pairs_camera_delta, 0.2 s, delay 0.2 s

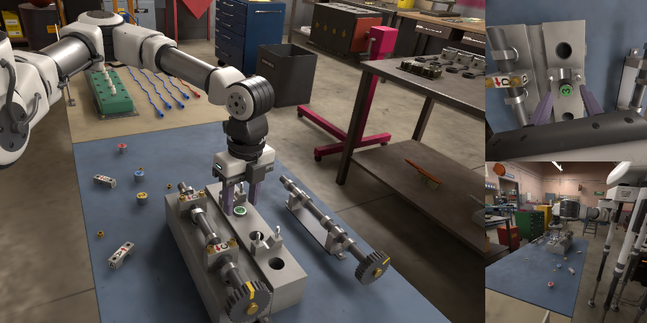R -4 84 692, -7 85 53, 80 -26 53, 51. Base. Camera 530, 6 -85 -52

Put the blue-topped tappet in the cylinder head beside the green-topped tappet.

position x=-28 y=-67 z=-13 rotation rx=+0.1 ry=-2.0 rz=-1.4
